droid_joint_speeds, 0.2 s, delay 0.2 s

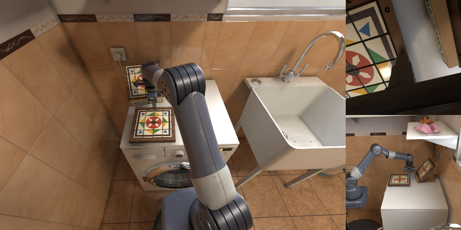R joints -19 52 55 0 73 -67, 610 186 49, 0 0 -100, 100 -8 0, 0. Torso joints 448. Base. Camera 20 145 621, 66 -7 -75, -11 -99 0

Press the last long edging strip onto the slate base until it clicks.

[0.00, 0.04, 0.04, 0.00, -0.08, 0.00, 1.00, 0.000, 0.000, 0.000, 0.00]
